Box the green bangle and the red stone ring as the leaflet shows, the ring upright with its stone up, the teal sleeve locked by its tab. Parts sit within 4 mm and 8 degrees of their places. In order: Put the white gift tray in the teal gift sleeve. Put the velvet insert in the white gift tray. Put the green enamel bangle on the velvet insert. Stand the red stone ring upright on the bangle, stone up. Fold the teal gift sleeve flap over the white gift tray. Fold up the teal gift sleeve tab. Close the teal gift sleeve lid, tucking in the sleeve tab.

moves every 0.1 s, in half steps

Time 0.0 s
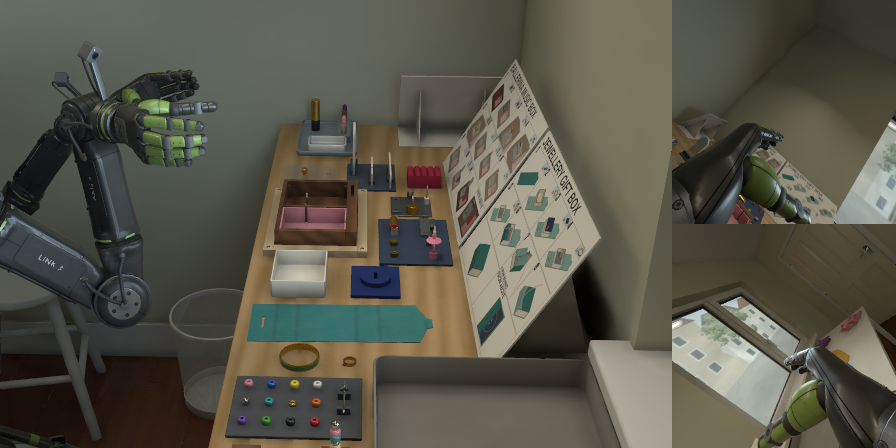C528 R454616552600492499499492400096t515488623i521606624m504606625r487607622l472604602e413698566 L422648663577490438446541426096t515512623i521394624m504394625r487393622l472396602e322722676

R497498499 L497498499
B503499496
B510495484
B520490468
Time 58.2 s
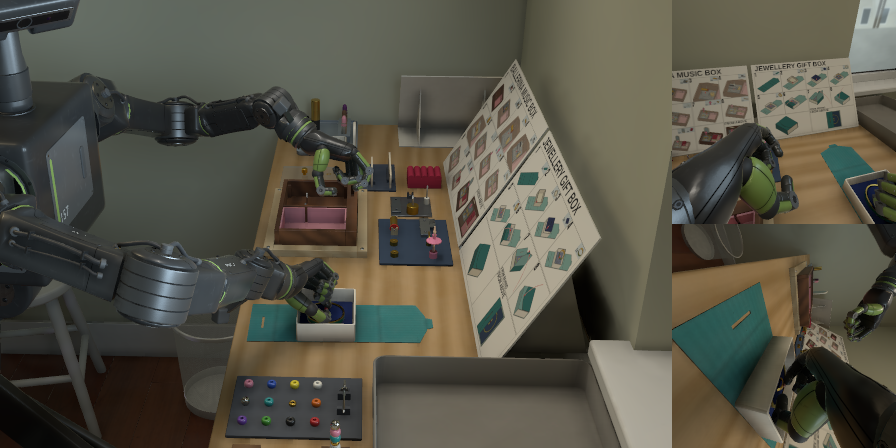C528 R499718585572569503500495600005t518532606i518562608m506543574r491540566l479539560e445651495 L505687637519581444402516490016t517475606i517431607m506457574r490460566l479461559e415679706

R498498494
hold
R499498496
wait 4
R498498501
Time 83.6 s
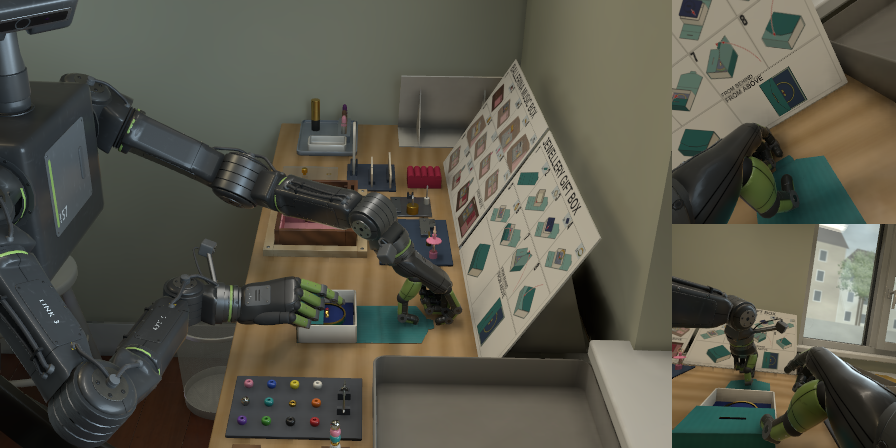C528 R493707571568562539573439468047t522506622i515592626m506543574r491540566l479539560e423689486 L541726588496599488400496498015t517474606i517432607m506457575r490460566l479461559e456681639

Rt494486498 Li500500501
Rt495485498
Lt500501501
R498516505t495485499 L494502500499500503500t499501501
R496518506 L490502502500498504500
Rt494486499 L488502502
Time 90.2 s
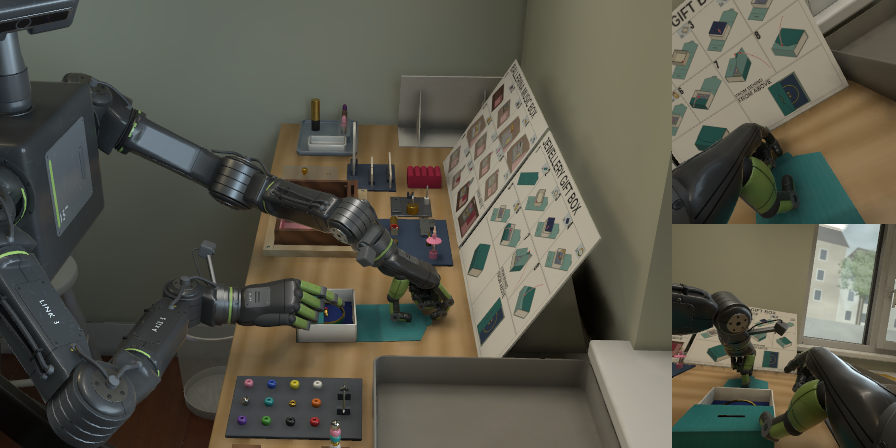C528 R493708571568562539573440468045t524508622i515592626m506543574r491540566l479539560e422689486 L538725590510599488401510496017t517475607i517429609m506457575r490460566l479461559e453686647

Li501508496
Rt494484498
Li501507497
Li501506498
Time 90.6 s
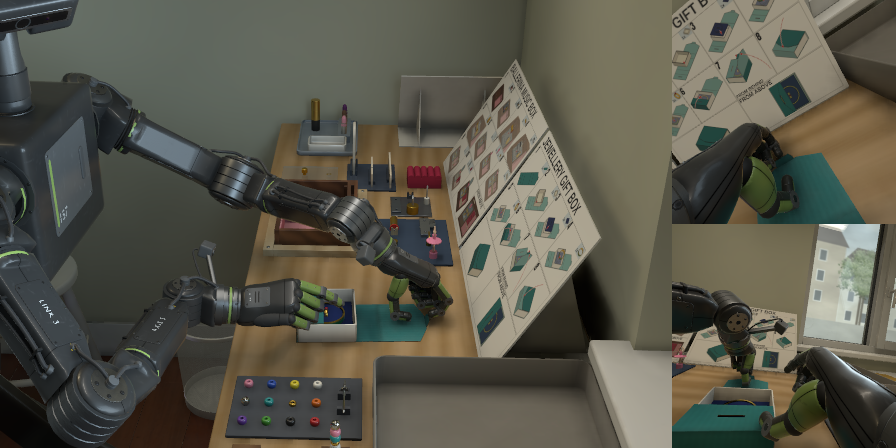C528 R493708571568562539573440468045t524508622i515592626m506543574r491540566l479539560e422689486 L538725590510599488401510496014t517475607i518434606m506457575r490460566l479461559e453686647

Li500504500
Li500499501
Rt493483499 Li499496502
Rt494484499 L499498503i499495502
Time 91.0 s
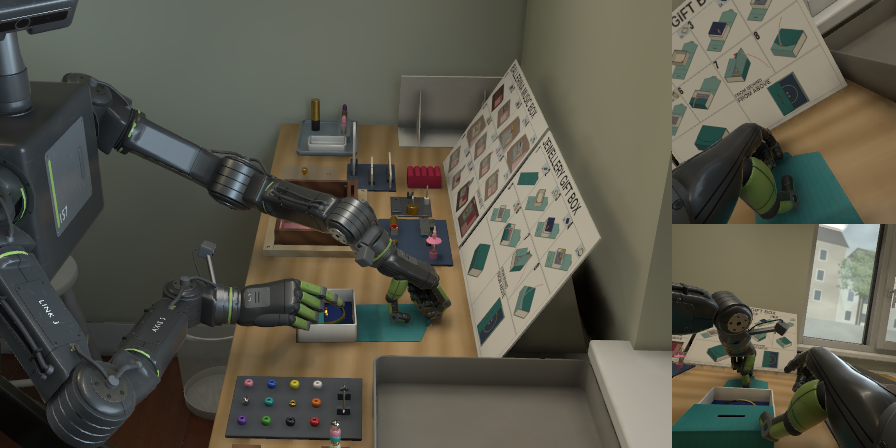C528 R493708571568562539573440468045t525508622i515592626m506543574r491540566l479539560e422689486 L538725589510599488401510497014t517475607i518435606m506457575r490460566l479461559e453686647

Rt493483499 L498498505499498498500
Rt494484499
L497498503501498497500
Rt494484498 L496498501501500497500
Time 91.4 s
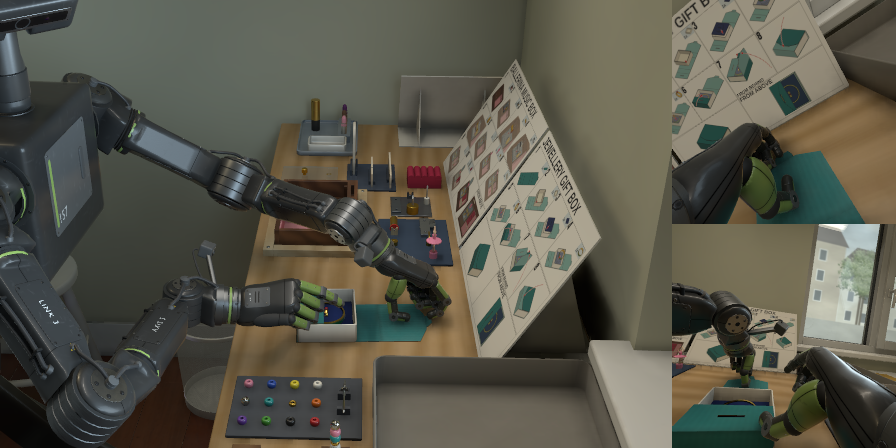C528 R493708571568562539573440468045t525508622i515592626m506543574r491540566l479539560e422689486 L538725590511599489401511495015t517475607i517432608m506457575r490460566l479461559e452687647

L494498502
L494498502499500496500
hold
L496498501
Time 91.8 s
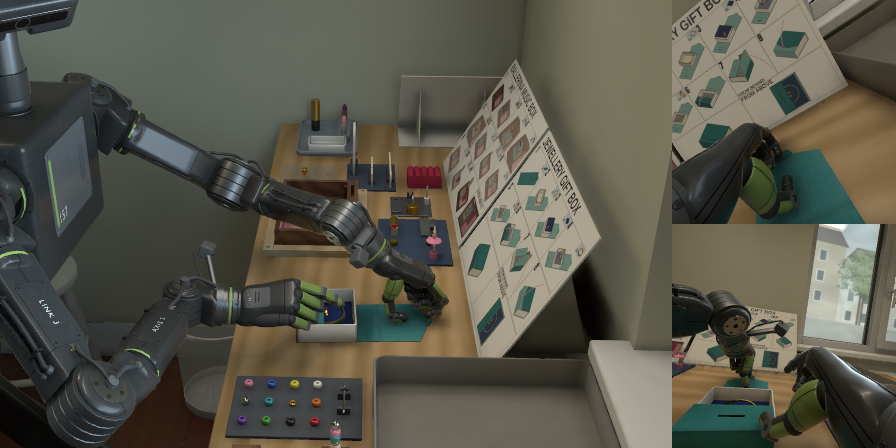C528 R493708571568562539573440468044t525508621i515592626m506543574r491540566l479539560e422689486 L537725590513598489401513495015t517475607i517432608m506457575r490460566l479461559e452688649

Rt493483499
Rt494484499
Rt493483499
Rt494484499 L499498503
Rt493483499
L503498503501500497500
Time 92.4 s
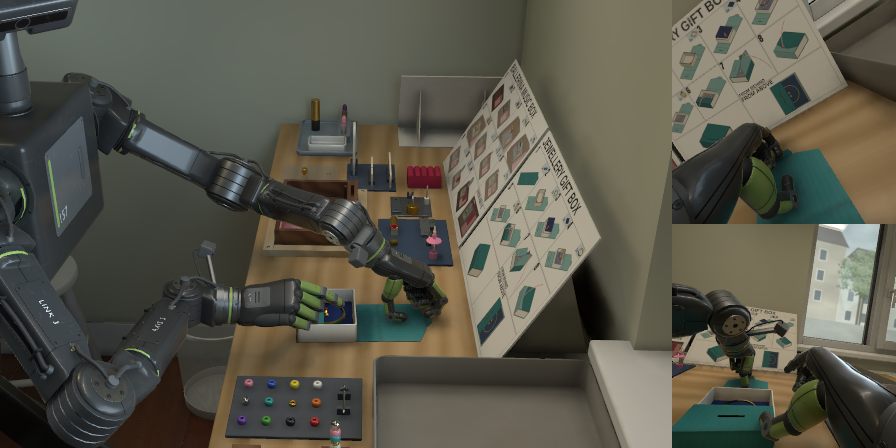C528 R493708571568562539573440468045t525508622i515592626m506543574r491540566l479539560e422689486 L537725590514598489401513495015t517475607i517432608m506457575r490460566l479461559e452688649

Rt493483498 L510498503
L513498501501500502500
L513498501498500507500
L511502502499500513500
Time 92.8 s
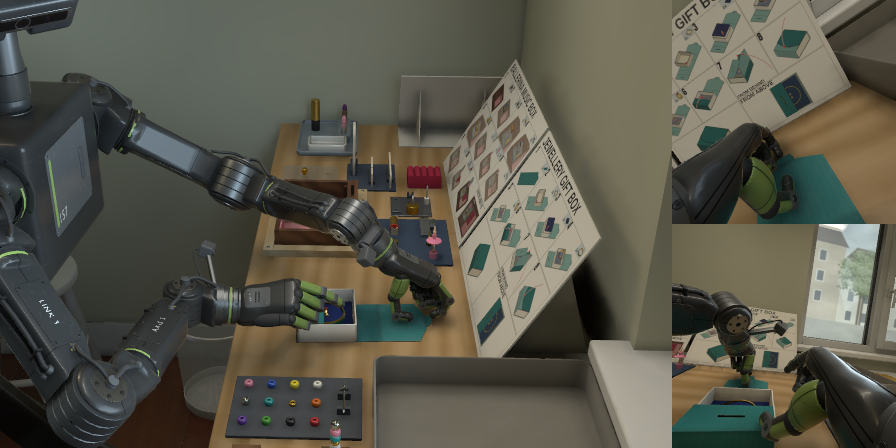C528 R493708571568562539573440468045t525508622i515592626m506543574r491540566l479539560e422689486 L539725590511599489401510495015t517475607i517432608m506457575r490460566l479461559e453686647

L510504503499500520500
L507504502500500522500
Rt495484499 L500506500499500520500
Rt496483499 L494504500
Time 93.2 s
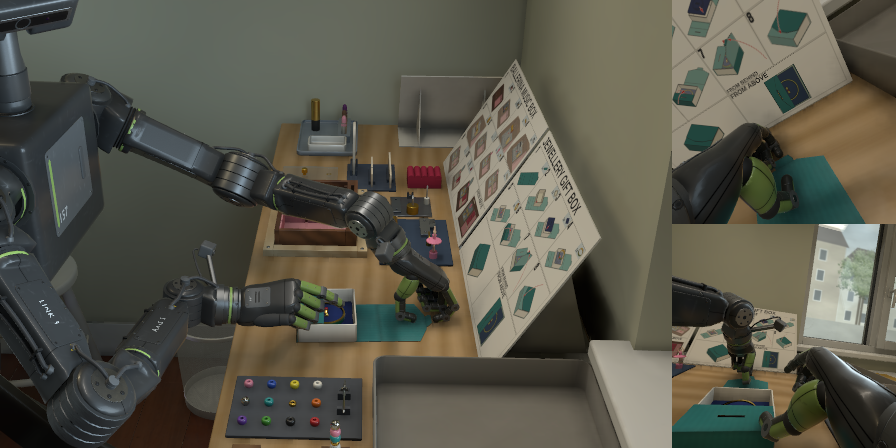C528 R493708571568562539573440468045t525508622i515592626m506543574r491540566l479539560e422689486 L540726590496599488400496495015t517474606i517432608m506457575r490460566l479461559e456682641

Rt494483499 L490502502
Rt495484499 L489500504501500497500
Rt494484498 L491498504500500494500
L494496502500500489500
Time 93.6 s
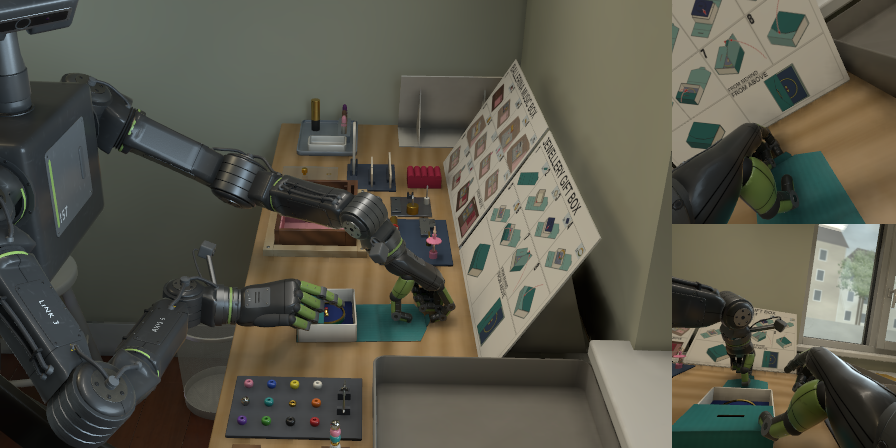C528 R493708571568562539573440468045t525508622i515592626m506543574r491540566l479539560e422689486 L538726590499599488400499495015t517474606i517431608m506457575r490460566l479461559e455683643

R496518508 L494496502500500487500
L494494502500500487500
L494496502500500489500
L492496501501500491500
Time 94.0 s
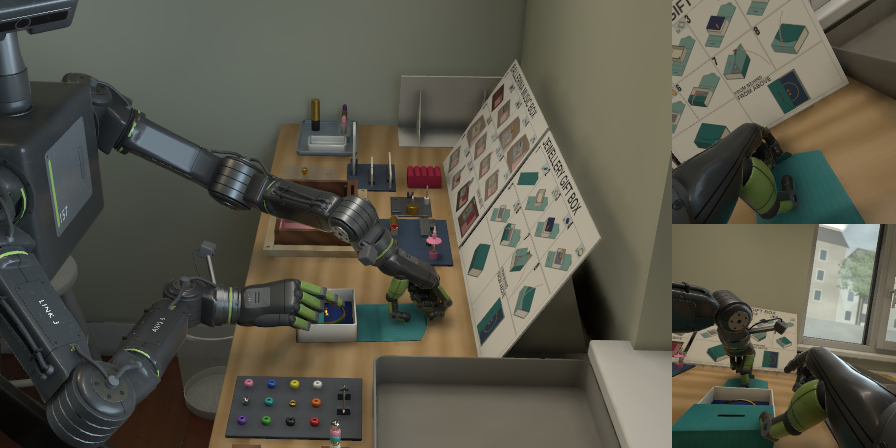C528 R493708571568562539573440468044t525508622i515592626m506543574r491540566l479539560e422689486 L538725590508599489400507495015t517474606i517431608m506457575r490460566l479461559e453686646

L492498501
Rt493483499 L490498502
Rt495483499 L492498501499500503500e501496508
L494498502
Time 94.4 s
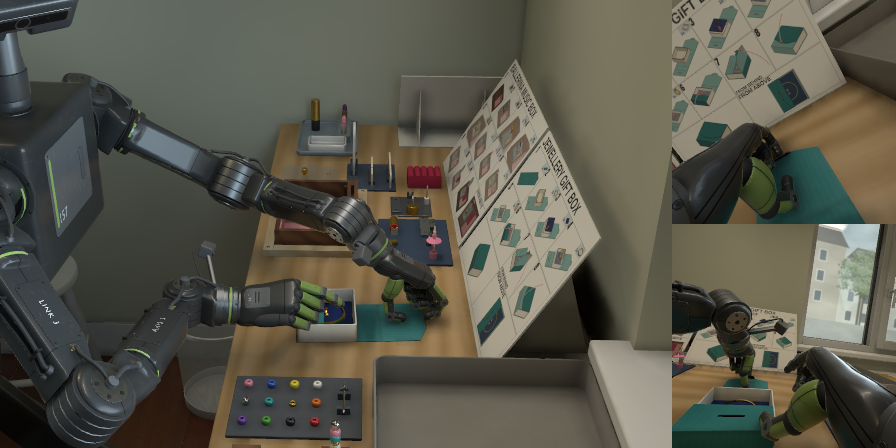C528 R493708571568562539573440468044t525508622i515592626m506543574r491540566l479539560e422689486 L536725590508599489400508495016t517475606i517430608m506457575r490460566l479461559e452687648

Rt494484499
Li501502499
hold
Li501503499
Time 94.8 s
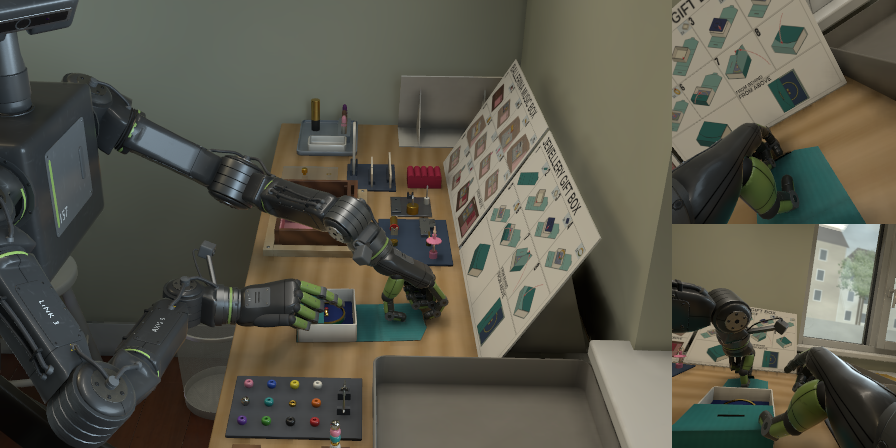C528 R493708571568562539573440468044t525508622i515592626m506543574r491540566l479539560e422689486 L536725590508599488400508495016t517475607i517430608m506457575r490460566l479461559e453686648

L494500502499500503500i500503499
L493500503500498506500
L493500503500498513500i500504499
L494500502499500515500i500503499
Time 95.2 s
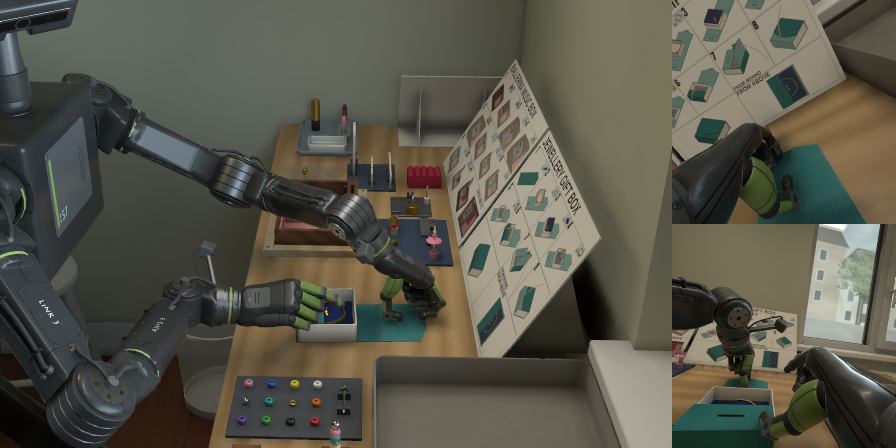C528 R493708571568562539573440468044t525508622i515592626m506543574r491540566l479539560e422689486 L534725590502599488400501494015t517475607i517433607m506457575r490460566l479461559e453686647

L496500500498500511500
L496500501499500509500
hold
L501500502i500499501
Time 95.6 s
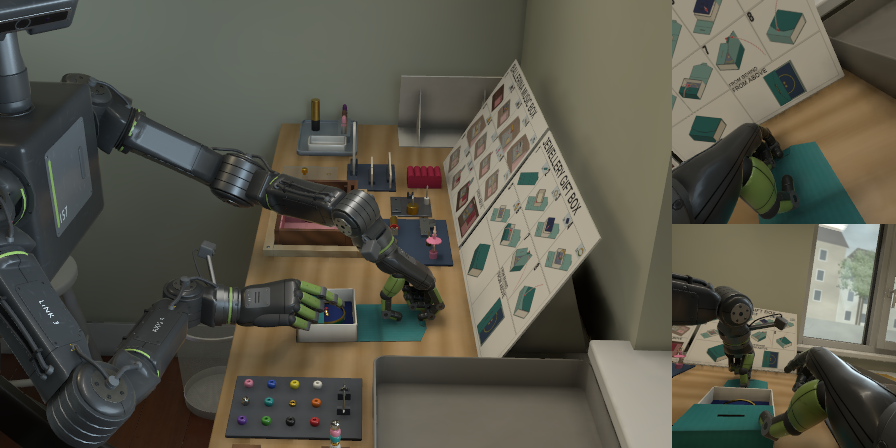C528 R493708571568562539573440468044t525508622i515592626m506543574r491540566l479539560e422689486 L534726590496599488400496495014t517475607i517434607m506457575r490460566l479461559e454684646

L505498502500500496500
L510498503500500494500i499498501
L516500503500500496500
L520500503
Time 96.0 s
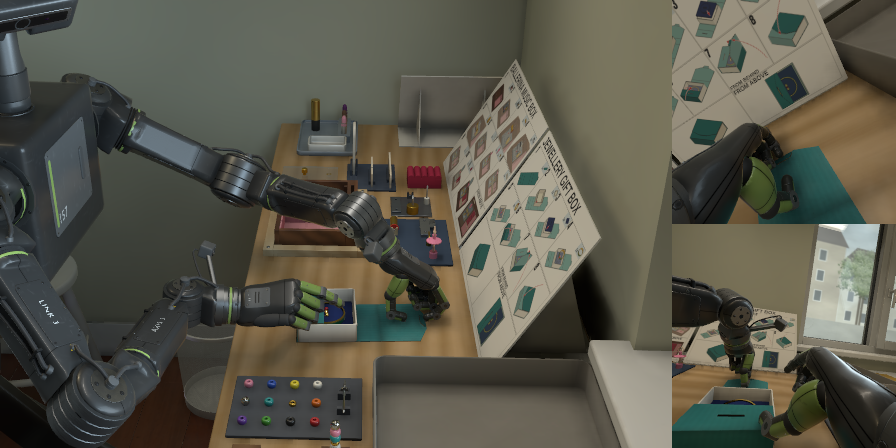C528 R493708571568562539573440468044t525508622i515592626m506543574r491540566l479539560e422689486 L537726590499599488400499495015t517475607i517432608m506457575r490460566l479461559e454684645

L522500502
L520500503
L511500502
hold
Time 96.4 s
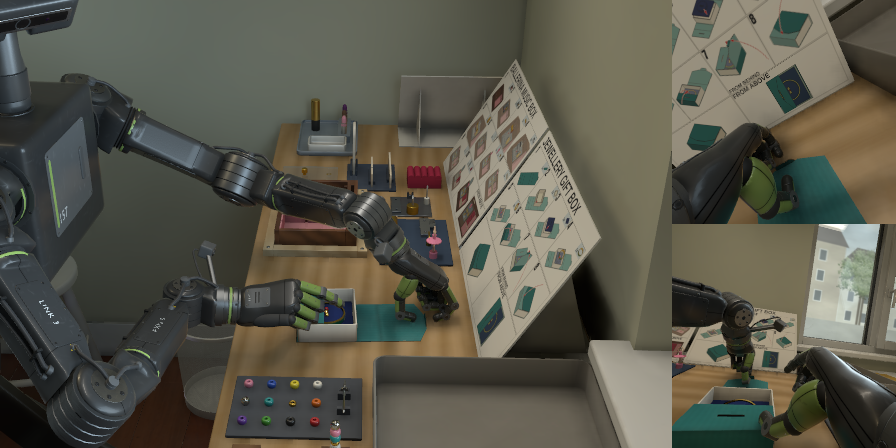C528 R493708571568562539573440468044t525508622i515592626m506543574r491540566l479539560e422689486 L540726590499599488400499495015t517475606i517432608m506457575r490460566l479461559e456682642

hold
hold
hold
R498514507 L501498502494500500500t500496500i500504500
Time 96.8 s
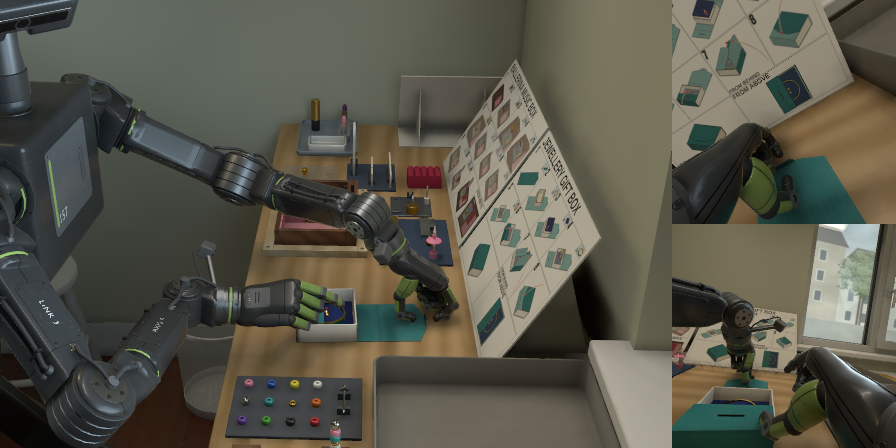C528 R493708571568562539573440468044t525508622i515592626m506543574r491540566l479539560e422689486 L540726590499599488400499495015t517475607i517432608m506457575r490460566l479461559e456682642

R498508507 L503498501489502500500t500495500i500505500
R500504506e507498506 L503500503491502499500i501505500
R500502506e508496505 Lt500497500i501505500
Li501505500
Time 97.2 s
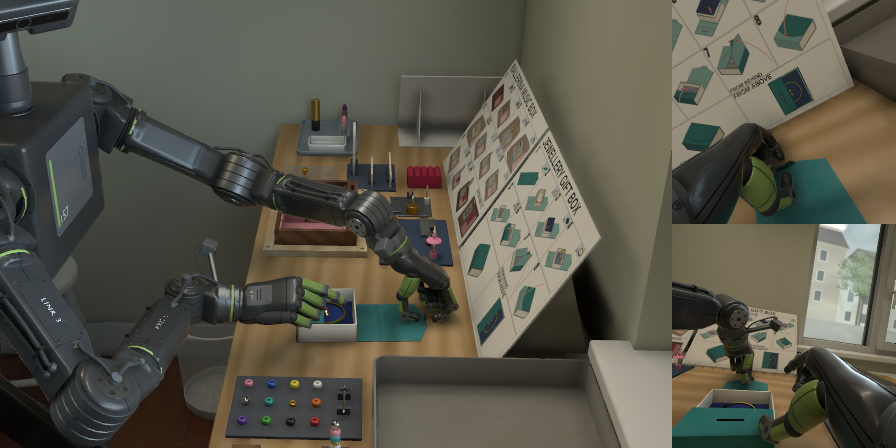C528 R494707571568562539573439468048t523504622i515592626m506543574r491540566l479539560e423688486 L541726590499599483400499496007t517470606i518438608m506457575r490460566l479461559e455683644

R496506506t496487498 Lt500498500i500505500
Lt500497500i500505500
Lt500497500i500505500
Rt495487499 L498498501t500496500i501505500
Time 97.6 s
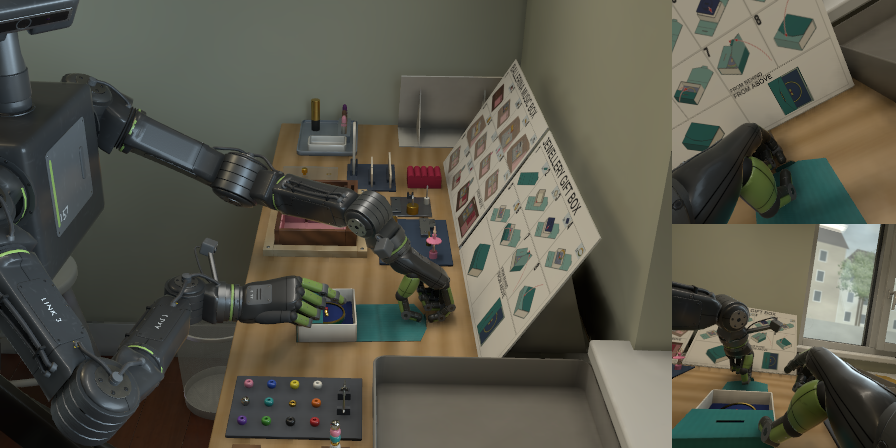C528 R494707571568562539573439468050t523503622i515592626m506543574r491540566l479539560e424688486 L541726590499599483400499496001t517467606i519444608m507457575r490460566l479461559e455683644

Rt496487499 Lt500496500i501505500
Li501504500
Rt495488498 L498496501499500498500t500497500
Rt496488498 L496480501501500491500t500497500i500500499
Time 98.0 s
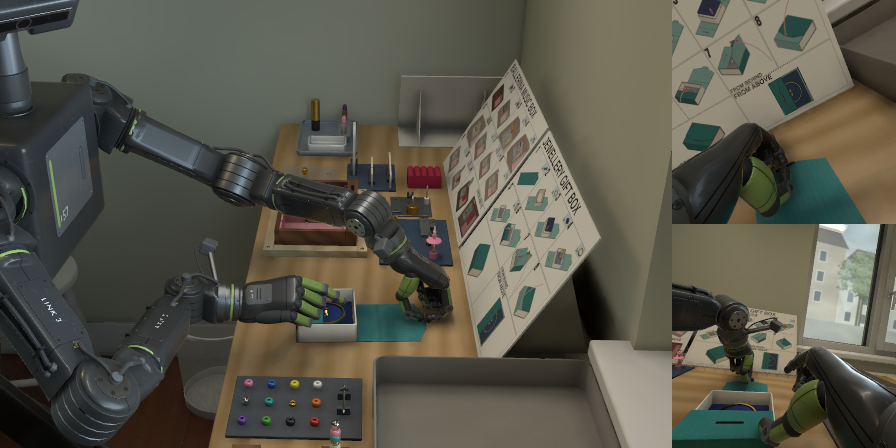C528 R494707571568562539573439468050t523502622i515592626m506543574r491540566l479539560e424688486 L541726590501599483400500496000t518463607i520448608m507457575r490460566l479461559e455683644

Rt494488498 L490462502499500481500t500497500
Rt495488499 L481442501500500470500t500500499i500502499
R493510505t493488498 L473432502501500463500t500498498i500505498m500500498r500499499l500500499
Rt494488498 L463430499502500461500t500496497i501508496m500500497r500500497l500500497e481516548
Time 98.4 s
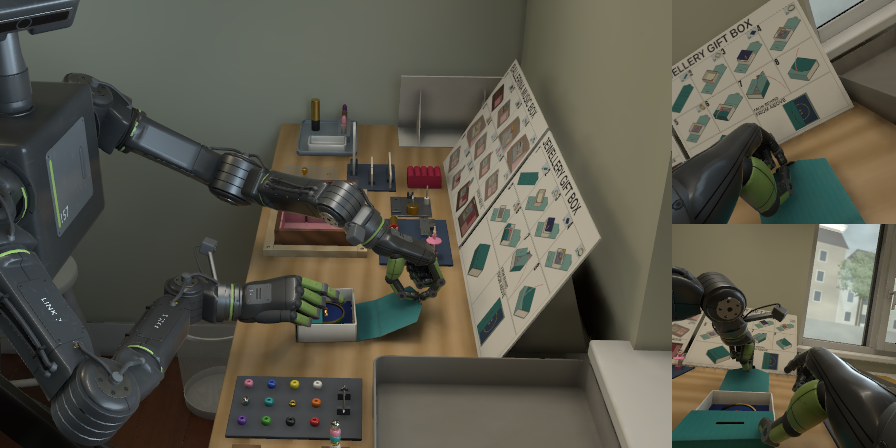C528 R493707571568562539573439468050t522502622i515592626m506543574r491540566l479539560e424688486 L537713590523596484403523496000t517462606i519448608m507457574r490460565l479460559e452686652

Rt492488498 L452434499502500461500t501495497i502508495m500500497
R495510504 L444442498502500459500m500500497r500500497
Rt493487499 L439450497502500461500i501507496m500500497r500500497l501499498
Rt493487498 L444462498501500468500t500495498m500500497l501499498
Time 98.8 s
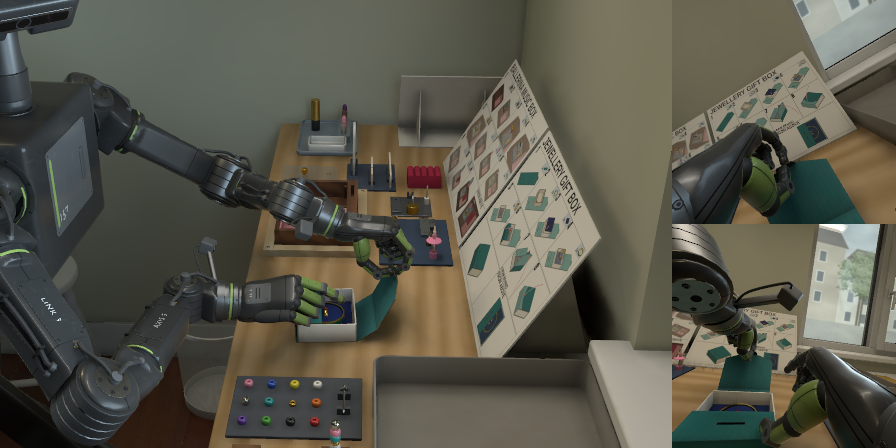C528 R493707571568562539573439468051t521502622i515592626m506543574r491540566l479539560e423688486 L526701590550585485414550496000t518462605i520449608m507457570r490460561l479460556e446692661

Rt493488498 L454474498499500475500m500500497r500500497l501499498
Rt491488498 L476488498501500487500m500500497r500500497l500500498
L492496501500500496500
Rt492488498 L500498500m500500497r500499498l500500498
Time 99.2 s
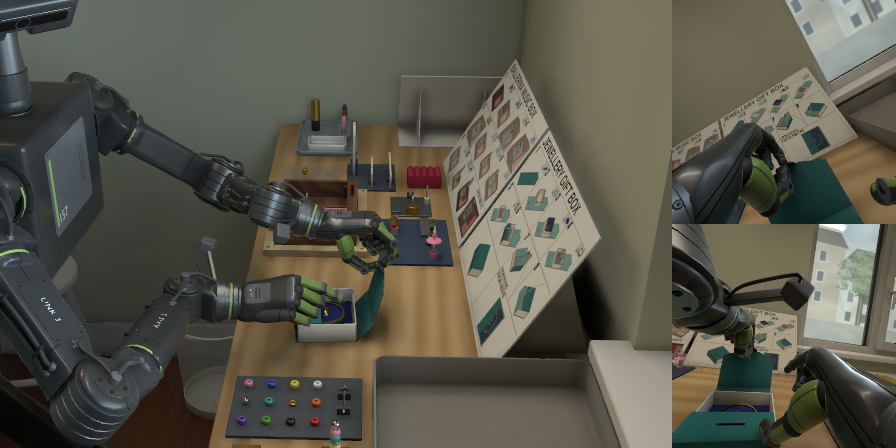C528 R493706571568562539573439468051t521501622i515592626m506543574r491540566l479539560e424688486 L522698589558580485419558496000t517462606i519449608m507457566r491460559l479460553e443695663

Rt492488498
Rt491488498 Lt501496498i501503498m500500498
L498498501t511490499i499496504m500502504l500499499
Lt531478497i496461513m498496534r500504517l501502504
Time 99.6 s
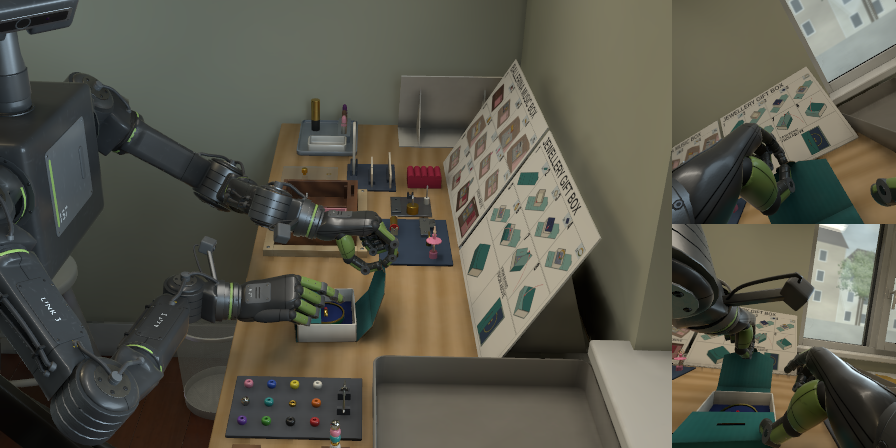C528 R493706572568562539573439468051t521501622i515592626m506543574r491540566l479539560e424688486 L522698589558580485418558496000t523459606i519446611m507458567r491459558l479459552e443695663

Rt490488498 Lt542464489i499428503m497457560r497484552l500501527
Lt535455478i505423488m498400540r492432559l491472551
Lt512455470m501394504r492393522l480427537
Rt489489498 Lt493465475i509475483m499430478r495411490l480419507
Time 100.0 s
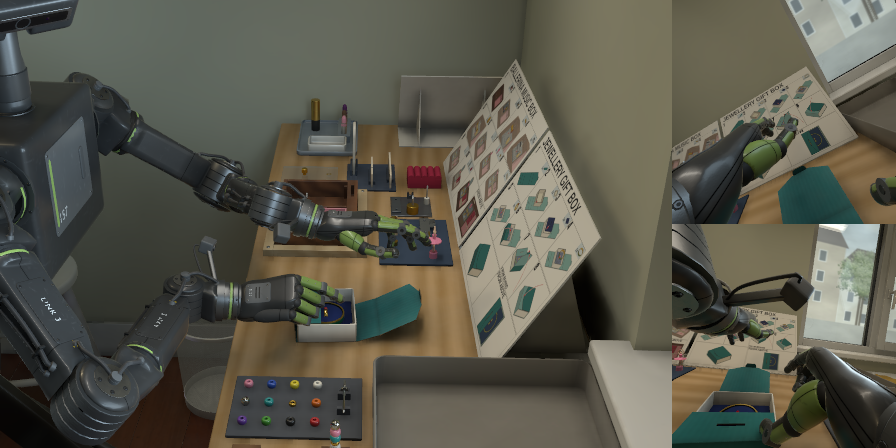C528 R493706572568562539573440468051t520501622i515592626m506543574r491540566l479539560e424688486 L522698589558580485418558496031t565408582i522365605m505359613r483379616l466415606e443695663

Lt495483484i505496496m500485491r500465485l487451490
Lt495496498i499511509m499507505r500496496l498487492
Rt488489498 Lt498515510i492541525m499547520r501521512l500504503
Lt489530515i491569524m500587499r503569510l507538512
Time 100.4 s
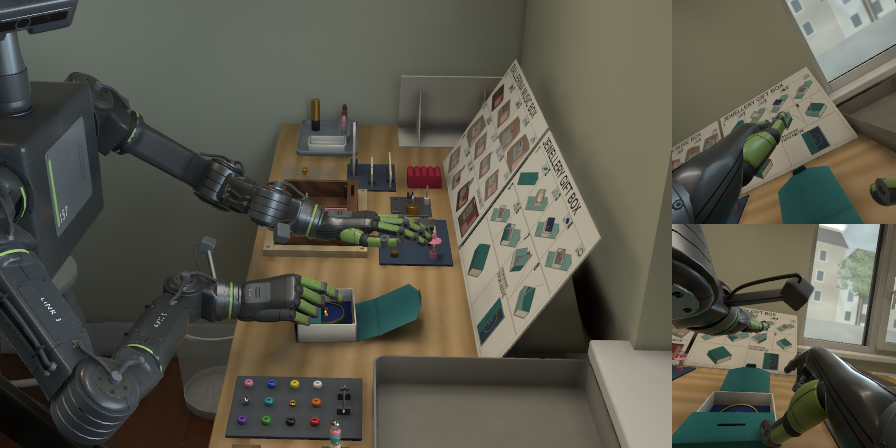C528 R493706572568562539573440468051t520501622i515592626m506543574r491540566l479539560e424688486 L522698589558580485418558496006t556404581i520384619m504380623r483373611l460388595e443695663

Rt488489497 Lt478543510i495574513m502588467r506593477l515570491
Lt470545497i500556499m502557453r506573452l516567466
Rt487490497 Lt477531495i501528495m502519467r504531456l518535457
Lt486517495i500508498l507506473
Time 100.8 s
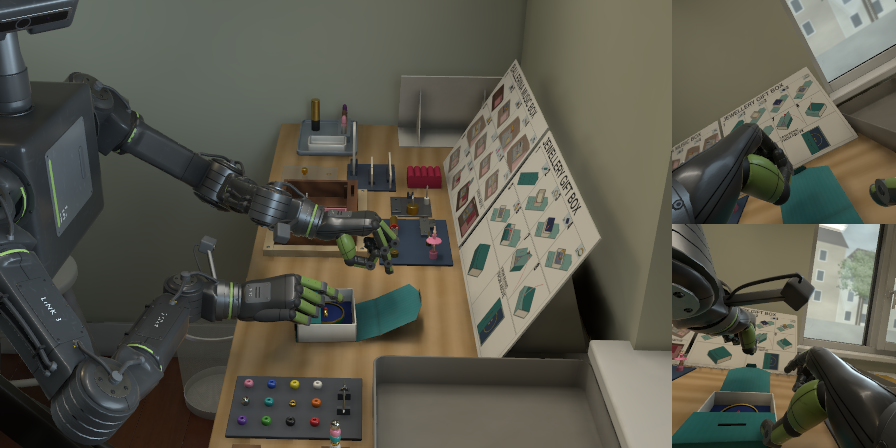C528 R493706572568562539573440468051t519501622i515592626m506543574r491540566l479539560e424688486 L522698589558580485418558496000t526451583i517451624m506456579r490460572l478461565e443695663

Rt487489498 Lt495505498i500502500m500501494r501501493l501500492
Rt487490498 L503498501501502502500t496502499i500502499r500499495l501500497
R497510499t486489498 L514502510496512512500t497502499i500502500
R497510499t486489497 L529504521488524526500t498502499i500501500e510462543
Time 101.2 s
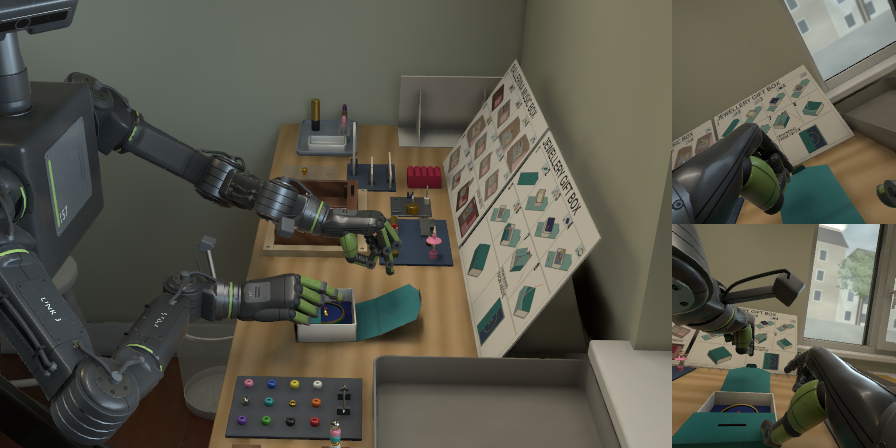C528 R493706572568562539573440468051t519501622i515592626m506543574r491540566l479539560e424688486 L524699591551584480415552500000t521455581i517453624m506456575r490459566l478461560e444693665

R497508499 L539506530485534533500i500501500m500500499e514446555
R497506499 L544504533482538537500i500501500e517444545
Rt487492497 L549508533481536539500i500499500e518458519
R497508497t487490497 L550512530479534542500e523474487
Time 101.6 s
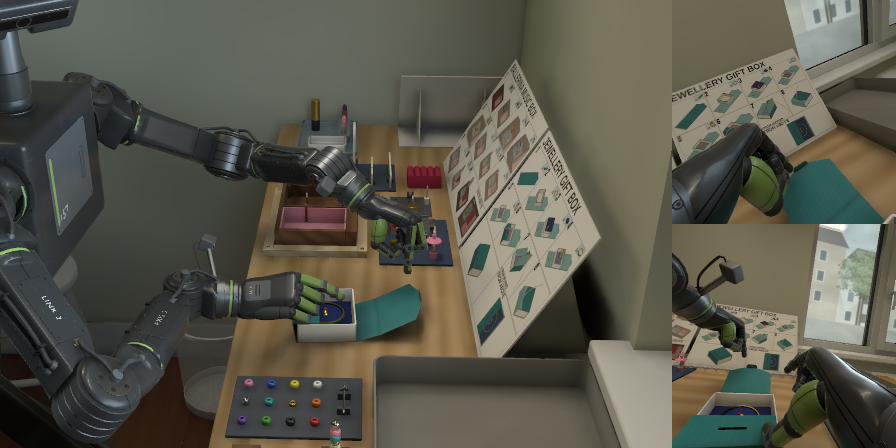C528 R493706572568562539573440468054t516499621i515592626m506543574r491540566l479539560e424688486 L533702597518590460406527518000t521456580i517454624m506456574r490459566l478461560e447683673

R494508496t488493498 L550520524483528540500e530486455
Rt489490498 L547536512489518538500i500498501e534488432
R497510497t489493498 L535548502493508533500i500498501e531484435
Rt489492497 L518550497498502522500
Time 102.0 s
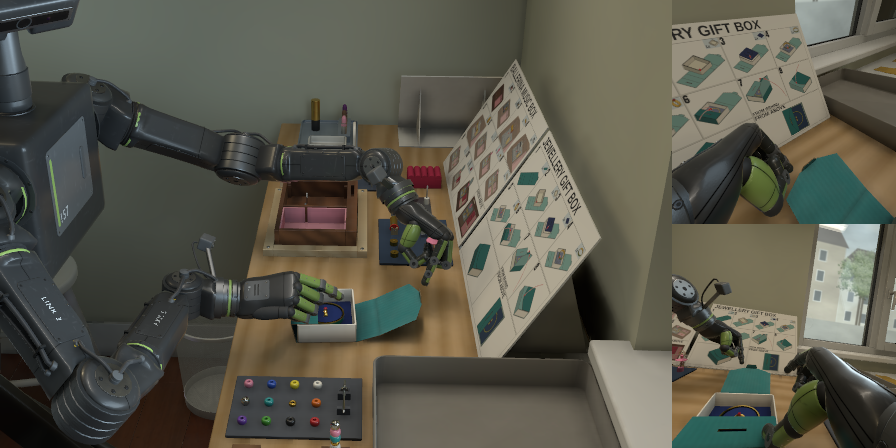C528 R493705572568562539573440468054t515498622i515592626m506543574r491540566l479539560e424688486 L541710599489587451404504528000t521456580i518453624m506456574r490459566l478461560e454680661

Rt490494498 L504542500500498513500
Rt489492497 L496532500
Rt490494498 L487518500
Rt489492498 L480506499
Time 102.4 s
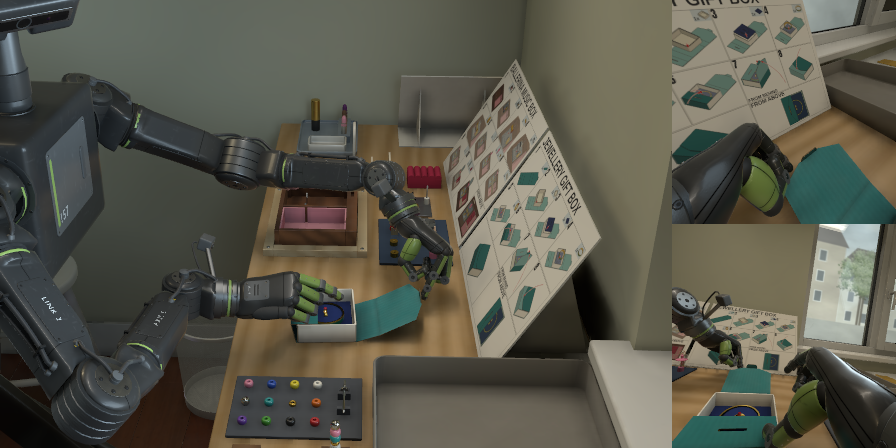C528 R493706572568562539573440468054t515498621i515592626m506543574r491540566l479539560e424688486 L540716599486586451404500527000t521456580i518452625m506456574r490459566l478461560e454681658

Rt490494498 L476496498
Rt489492498 L476486498501500497500
Rt490494498 L474476499500500494500
Rt489492498 L471466498500500489500
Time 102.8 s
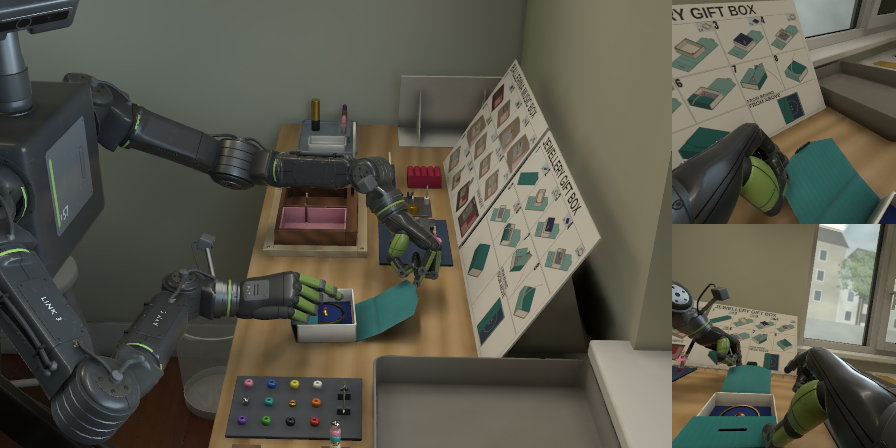C528 R493706572568562539573440468054t515498622i515592626m506543574r491540566l479539560e424688486 L534713599489587452404503527000t521456580i518452625m506456574r490459566l478461560e451683664

Rt490494498 L467460497501500487500
L467460497501502485500i499500500
Rt490492497 L465462498500502483500
L463464497500500483500
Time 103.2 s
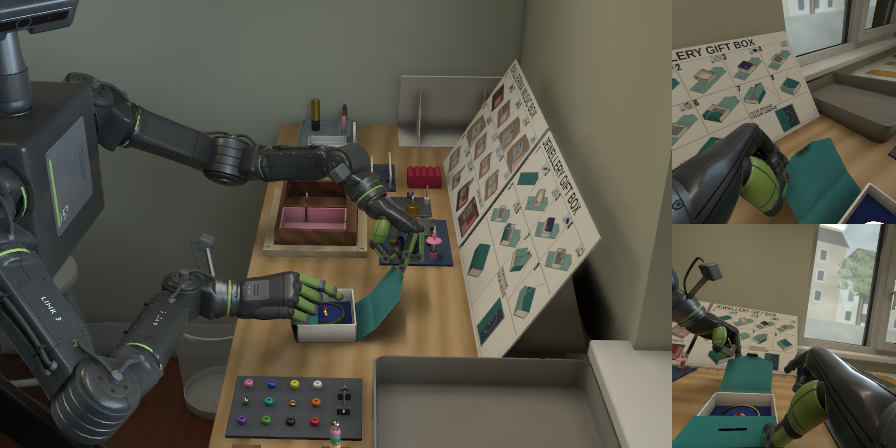C528 R493706572568562539573440468054t515498622i515592626m506543574r491540566l479539560e424688486 L528705598500588452405515528000t521456580i517452625m506456574r490459566l478461560e446685671

L460468496501500487500
Rt490494498 L458472496500500489500
Rt489491498 L449476496499500492500
Rt490494498 L432480495499500492500e471506536
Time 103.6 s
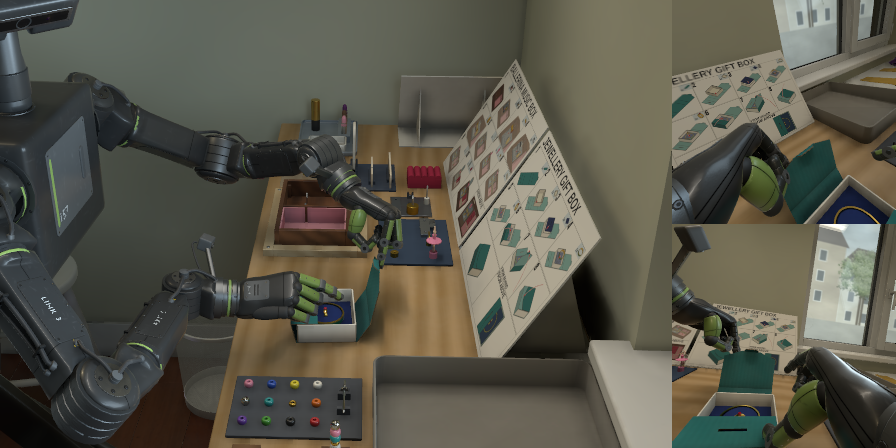C528 R493705572568562539573440468055t515498622i515592626m506543574r491540566l479539560e424688486 L518699597507588453406522527000t521456580i517452625m506456574r490459566l478461560e441687677

Rt490492498 L421488493502502493500
Rt490494498 L421502493i500501500
Rt490492498 L430512494
Rt490494498 L441522496
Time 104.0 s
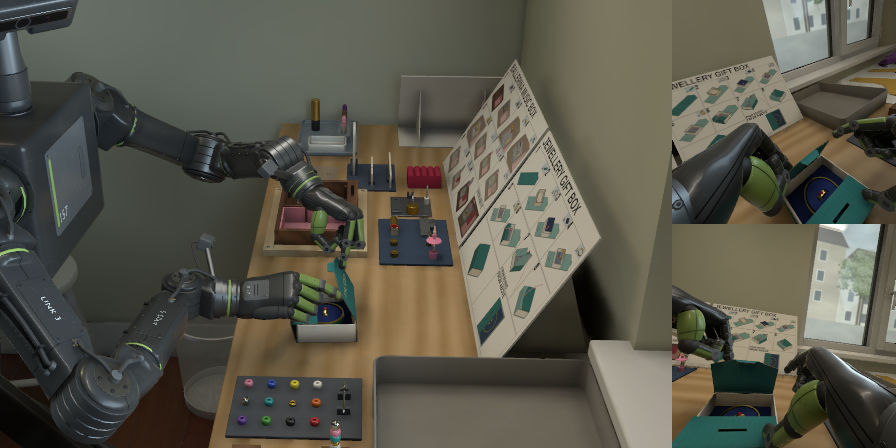C528 R492705572568562539573440468055t515498622i515592626m506543574r491540566l479539560e424688486 L502701597510588453407525528000t521456580i517452625m506456574r490459566l478461560e434690684

Rt490492497 L454528496
Rt490494498 L464530496
Rt490492498 L475526496
Rt490494498 L486522497
